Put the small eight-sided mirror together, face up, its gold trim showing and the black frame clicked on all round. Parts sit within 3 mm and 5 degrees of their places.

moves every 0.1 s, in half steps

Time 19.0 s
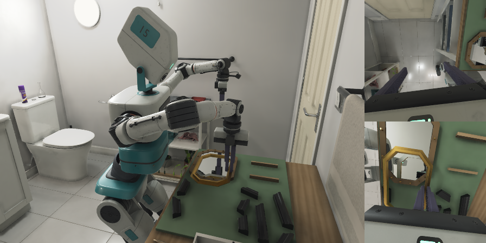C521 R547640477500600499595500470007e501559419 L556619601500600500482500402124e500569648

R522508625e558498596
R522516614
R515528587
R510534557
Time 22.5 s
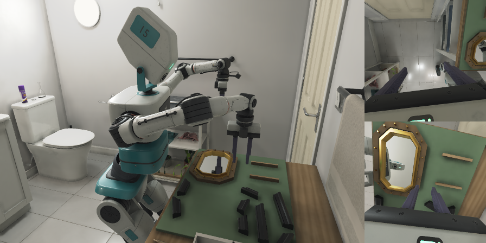C521 R562638483499600500597501475042e510561432 L556618601500600500482500402124e500569648

R558502378499492498500
R558502378499492498500
R559500380499492498500
R559502380499490498500
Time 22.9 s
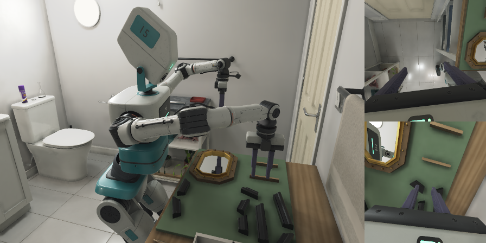C521 R575639456500600501598501481042e508567423 L556618601500600500482500402124e500569648

R556508387499490498500
R551514394497492499500
R542524417497494499500
R530532443499496498500
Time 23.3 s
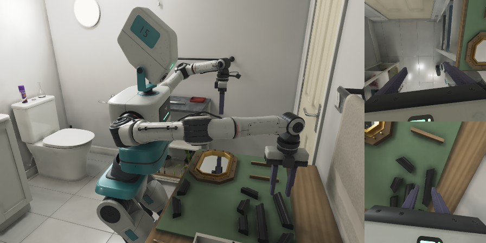C521 R585643434499600501599501487042e511574424 L556618601500600500482500402124e500569648

R519530469
R508520490
R502510499
hold
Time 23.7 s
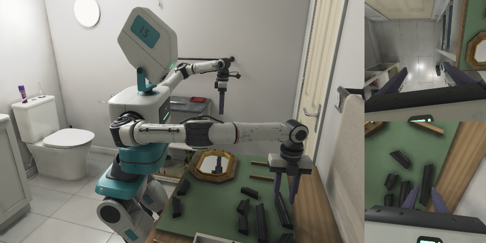C521 R586647432500600500599500487042e512577425 L556618601500600500482500402124e500569648

hold
hold
hold
R501510502500498500500
R501522502
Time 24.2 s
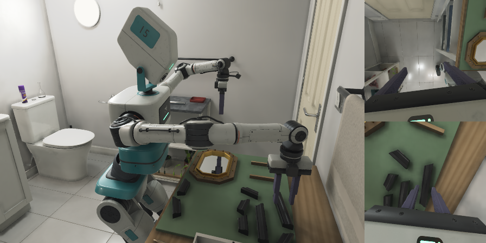C521 R587648432500600500599500488042e512578424 L556618601500600500482500402124e500569648

R501530502
R500528500
R500522500
R500516500500500500460
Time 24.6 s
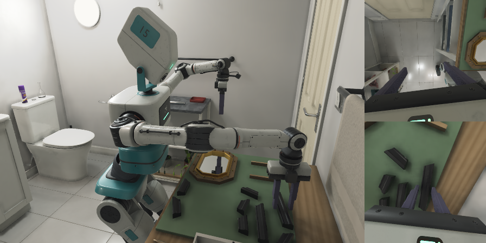C521 R587654432500600500599500488042e512580424 L556618601500600500482500402124e500569648

R500508500500500500460
R500500500499500498460
hold
R500500500500500500500
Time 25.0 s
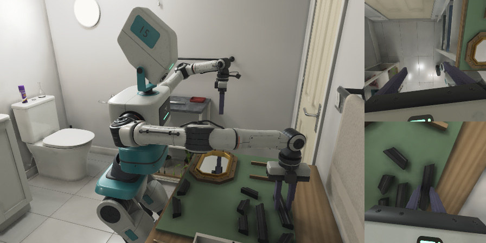C521 R587654432501600500599499488029e512580424 L556618601500600500482500402124e500569648

R500500500501500502471
R500498500
R500484500500500500500
R499466503
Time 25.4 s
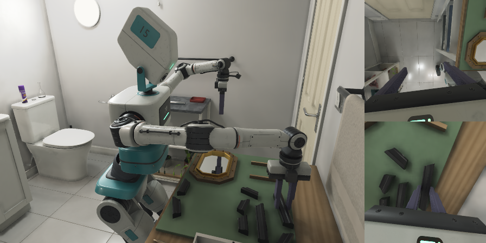C521 R587652432500600500599500488029e512580424 L556618601500600500482500402124e500569648

R495450510
R488444526500502500500e491460501
R475448558500506500500
R462458590500508500500
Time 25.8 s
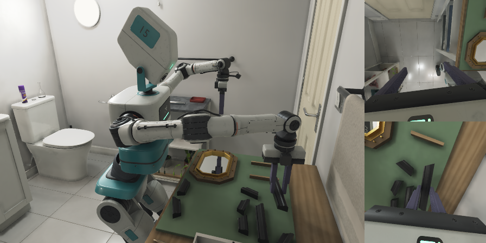C521 R583641442501600499599499485029e510572424 L556618601500600500482500402124e500569648

R453476610501508502500
R450492619501508502500
R447500626501508502500
R448500627501510502500
